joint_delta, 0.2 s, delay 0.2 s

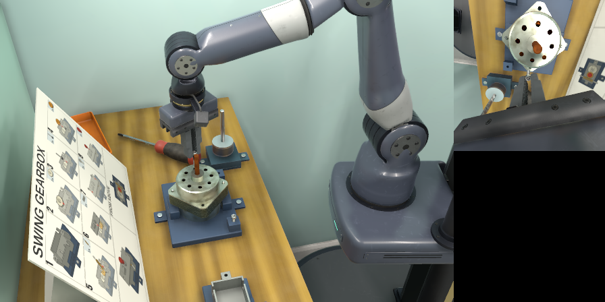R joints -9 26 79 -1 76 -119, 502 66 125, -1 -1 -100, 79 62 -1, 9. Torso joints 419. Base. Camera 417 885 791, 1 -77 -63, -100 0 -1

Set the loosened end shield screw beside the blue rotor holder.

R507479527501495651495 B500500500
